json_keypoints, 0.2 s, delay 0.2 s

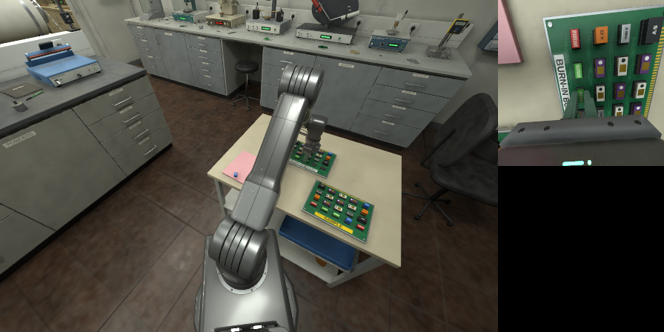R 550 -378 37, 0 0 -100, 79 -61 0, 11. Base. Camera -90 -9 736, 66 -6 -75, -9 -100 0
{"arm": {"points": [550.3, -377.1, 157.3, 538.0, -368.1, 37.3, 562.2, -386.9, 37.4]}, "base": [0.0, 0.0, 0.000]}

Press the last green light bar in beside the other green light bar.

{"arm": {"points": [550.4, -376.7, 157.7, 532.0, -363.1, 37.7, 568.1, -391.1, 37.7]}, "base": [-0.1, -0.1, 0.000]}
